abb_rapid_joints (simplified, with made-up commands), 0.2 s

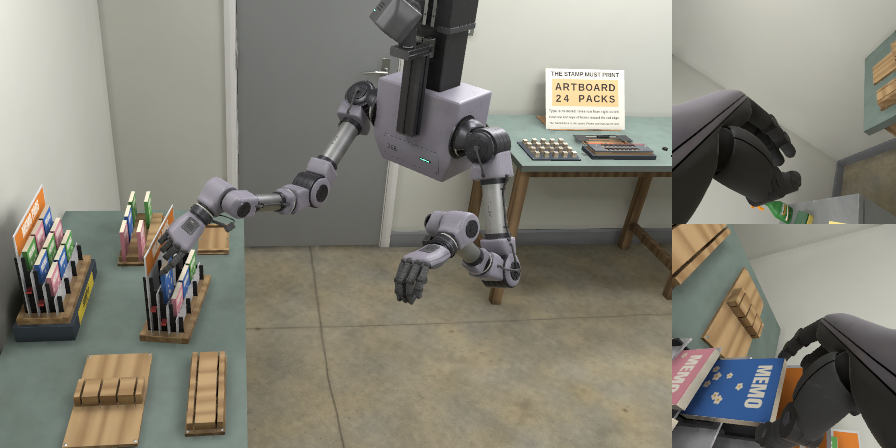R joints 50 -8 58 -11 -52 -44, 788 -230 215, 45 -47 -76, 79 60 9, 47, tips 15 5 124, 24 89 126, 5 44 65, -12 42 57, -28 39 52. L joints 9 25 131 11 -69 0, 539 355 294, 55 22 -80, -83 24 -50, 14, tips 15 -32 124, 22 -62 125, 5 -61 125, -12 -62 122, -31 -63 110. Torso joints 463. Base. Camera 1601 1037 1189, -66 -57 -50, -68 73 6
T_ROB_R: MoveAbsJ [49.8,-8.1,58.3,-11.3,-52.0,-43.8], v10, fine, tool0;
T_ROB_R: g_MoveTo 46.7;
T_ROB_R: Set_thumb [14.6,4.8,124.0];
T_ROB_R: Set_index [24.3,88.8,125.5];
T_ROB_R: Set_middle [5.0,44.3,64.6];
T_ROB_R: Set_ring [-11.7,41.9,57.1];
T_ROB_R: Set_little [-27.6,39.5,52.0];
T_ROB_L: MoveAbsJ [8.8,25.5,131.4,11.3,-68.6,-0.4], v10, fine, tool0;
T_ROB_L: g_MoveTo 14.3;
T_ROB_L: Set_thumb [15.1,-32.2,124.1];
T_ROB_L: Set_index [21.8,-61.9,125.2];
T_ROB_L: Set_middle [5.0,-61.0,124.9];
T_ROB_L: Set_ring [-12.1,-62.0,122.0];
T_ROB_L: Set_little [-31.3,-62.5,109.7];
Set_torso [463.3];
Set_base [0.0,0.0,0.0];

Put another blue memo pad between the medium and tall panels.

T_ROB_R: MoveAbsJ [49.4,-8.0,57.6,-11.4,-50.9,-43.6], v40, fine, tool0;
T_ROB_R: g_MoveTo 31.8;
T_ROB_R: Set_thumb [16.3,13.0,124.1];
T_ROB_R: Set_index [23.3,80.8,125.6];
T_ROB_R: Set_middle [5.0,44.3,64.5];
T_ROB_R: Set_ring [-11.4,41.1,57.8];
T_ROB_R: Set_little [-27.3,39.2,52.3];
T_ROB_L: g_MoveTo 14.6;
T_ROB_L: Set_index [22.1,-62.5,125.3];
T_ROB_L: Set_middle [5.0,-61.1,124.9];
T_ROB_L: Set_ring [-12.3,-62.1,122.0];
T_ROB_L: Set_little [-31.3,-62.0,109.2];
